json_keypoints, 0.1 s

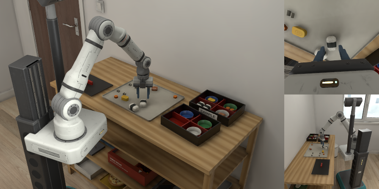R 259 459 70, 1 -1 -100, 94 33 0, 47. Base. Camera 911 -1049 1073, -34 78 -52, 92 40 0
{"arm": {"points": [257.8, 459.5, 190.5, 227.2, 447.5, 70.3, 290.3, 469.6, 70.6]}, "base": [0.0, 0.0, 0.000]}

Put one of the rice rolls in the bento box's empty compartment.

{"arm": {"points": [257.9, 459.4, 184.3, 226.7, 447.9, 64.3, 289.7, 470.6, 64.4]}}
